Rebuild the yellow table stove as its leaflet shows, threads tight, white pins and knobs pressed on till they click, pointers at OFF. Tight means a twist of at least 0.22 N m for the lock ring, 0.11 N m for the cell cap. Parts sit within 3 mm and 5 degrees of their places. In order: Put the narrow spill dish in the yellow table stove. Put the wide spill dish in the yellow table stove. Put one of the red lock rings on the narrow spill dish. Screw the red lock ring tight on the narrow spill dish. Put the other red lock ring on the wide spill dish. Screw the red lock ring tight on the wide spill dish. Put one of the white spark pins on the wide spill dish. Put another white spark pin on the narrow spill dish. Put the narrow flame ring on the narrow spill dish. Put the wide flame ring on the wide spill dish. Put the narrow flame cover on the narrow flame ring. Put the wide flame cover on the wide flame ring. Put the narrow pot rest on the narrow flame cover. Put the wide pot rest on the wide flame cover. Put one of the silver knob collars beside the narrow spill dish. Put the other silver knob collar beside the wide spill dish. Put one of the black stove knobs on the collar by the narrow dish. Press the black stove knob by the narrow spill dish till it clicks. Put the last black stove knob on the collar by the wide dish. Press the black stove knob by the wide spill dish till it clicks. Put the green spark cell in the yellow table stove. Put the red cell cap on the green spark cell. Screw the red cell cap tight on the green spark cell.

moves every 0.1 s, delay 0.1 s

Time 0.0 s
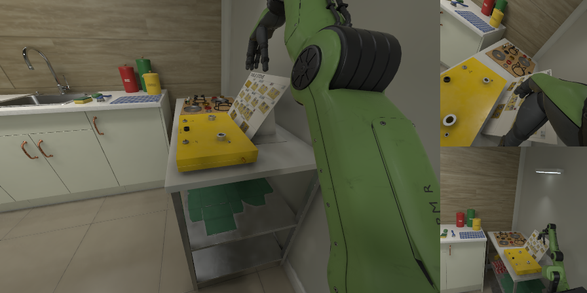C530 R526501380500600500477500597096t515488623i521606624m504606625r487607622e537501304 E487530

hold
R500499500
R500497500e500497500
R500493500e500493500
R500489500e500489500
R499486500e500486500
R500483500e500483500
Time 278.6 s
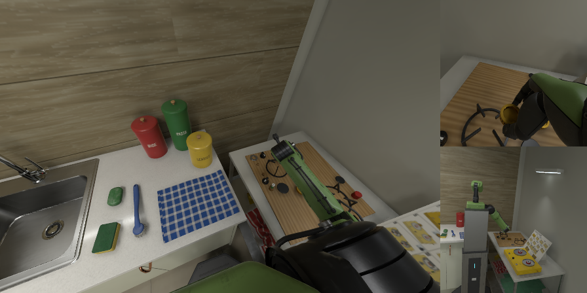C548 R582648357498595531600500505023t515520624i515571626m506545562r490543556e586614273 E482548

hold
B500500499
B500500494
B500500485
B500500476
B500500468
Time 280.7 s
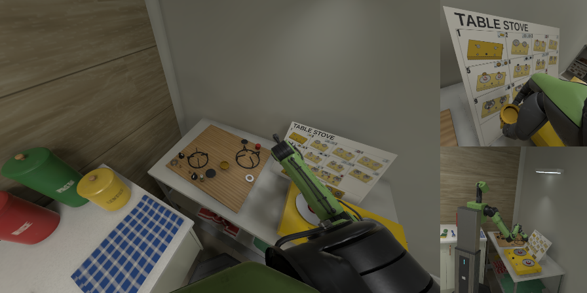C548 R582648357498595531600500505023t515520624i515571626m506545562r490543556e588614271 E482548

B500500415
B500500418
B500500421
B500500425
R499499500 B500500429
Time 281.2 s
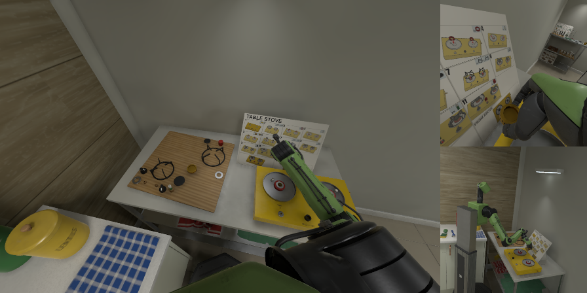C548 R582648357498595531600500505023t515520624i515571626m506545562r490543556e586614273 E482548

B500500436
Rt501515497 B500500442
B500500448
B500500454
B500500462
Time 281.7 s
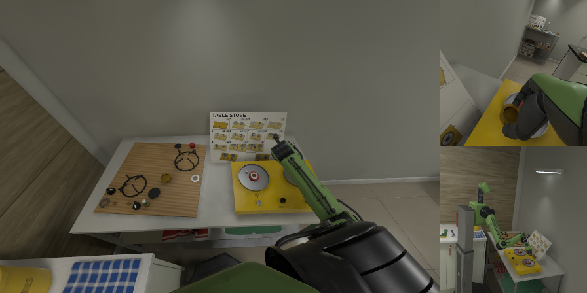C548 R582648357498595531600500505023t515520624i515571626m506545562r490543556e586614273 E482548

B500500470
R499499501 B500500477
B500500485
hold
R499500500
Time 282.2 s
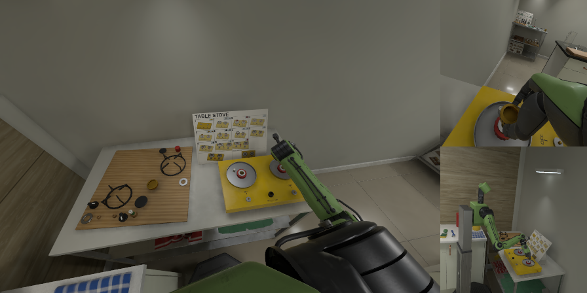C548 R582648357498595531600500505023t515520624i515571626m506545562r490543556e586615274 E482548

hold
hold
hold
R499505501500496500500
R498510502500492500500
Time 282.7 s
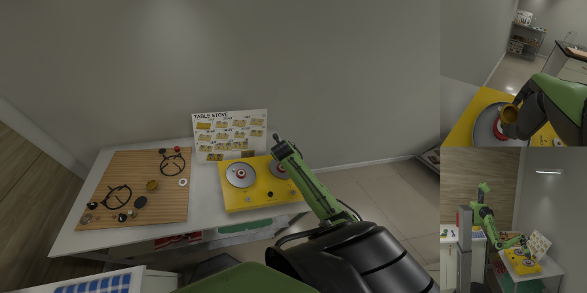C548 R582648358498595531600501505023t515520624i515571626m506545562r490543556e586615274 E482548

R498512501500492500500
R499511500500493500500
R499509499500495500500
R499507499500497500500
R499503500500498500500
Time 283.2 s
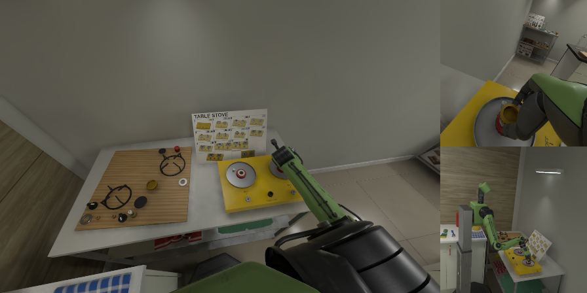C548 R581654358495595530599500517023t515520624i515571626m506545562r490543556e587615270 E482548

hold
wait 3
R501499500
R501499499
hold
hold
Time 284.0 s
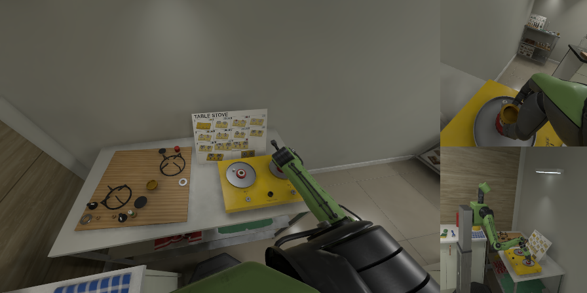C548 R581654358495595530598500518023t515520624i515571626m506545562r490543556e587615270 E482548

R500500500500500500500
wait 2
R499500500t500515497i502484496
R499501500
R500503501
R500503500500499500500
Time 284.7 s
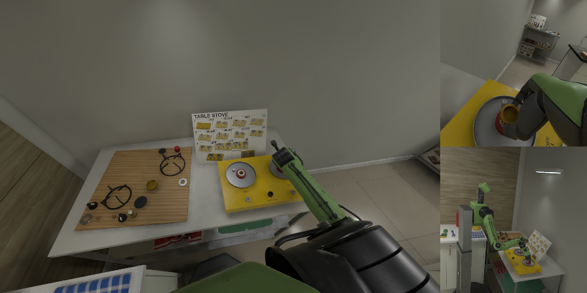C548 R581655358494595530598500518023t514520624i515571626m506545562r490543556e587615270 E482548

R499503500
R499503500500499500500
R499502500501499500500
hold
hold
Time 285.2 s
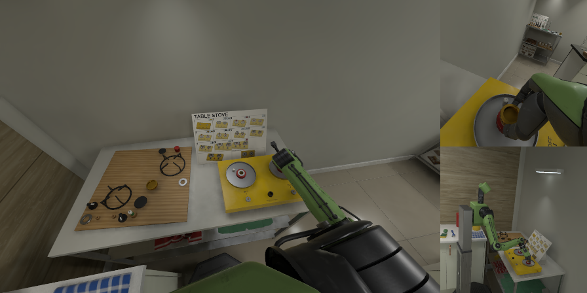C548 R581656358493595531598500520023t514520624i515571626m506545562r490543556e587616269 E482548

R500501500500499500500t501512498i501487497
R500504500500498500500t501505499i501494499
Rt500499500i500501500
Rt500498500i500502500
Rt500498500i500503500
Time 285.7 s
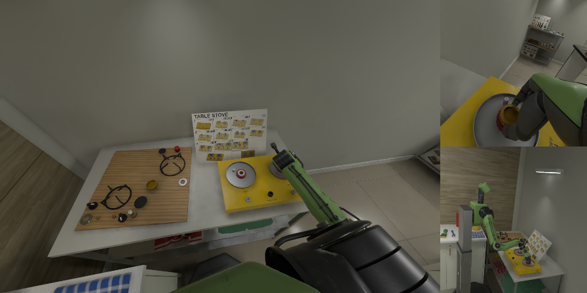C548 R581657358493595531598500522025t514518624i515572626m506545562r490543556e587616268 E482548

R499498500499501500500t500497500i500504500
R499493501495503499500t500493500i500508500m500499504r500499504
R499487501492505498500t501495500m500499506r500498506
R499482502490507498500t501497500i500504500r500497507
R500480502491507499500t501500500m500500506r500499506
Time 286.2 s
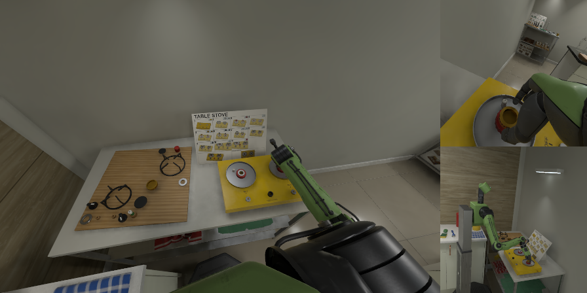C548 R581655358495597525598500518034t514513624i515580626m506544565r490541559e585616272 E482548

R500486501m500500506r500500504
R500494499498501500500r500500503
R501499499m500499503r500500502
R501500500500500500500
R500500500
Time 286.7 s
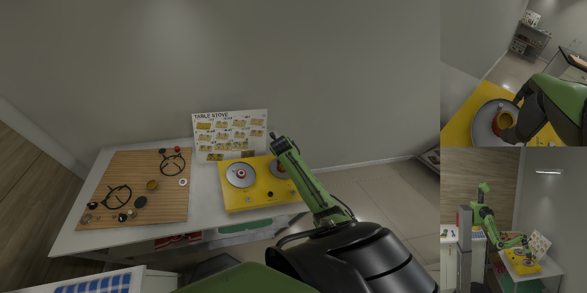C548 R581649358498598517599500512035t515513624i515581626m506544574r490540566e582615278 E482548

B500500507
B500500520
B500500537
R498500501 B500500551
B500500562
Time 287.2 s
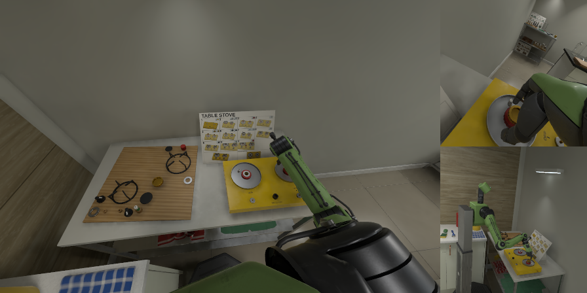C548 R581649358498598518599500512034t515513624i515581626m506543574r490540566e583615277 E482548

B500500571
B500500576
R499499500 B500500577
B500500575
B500500569
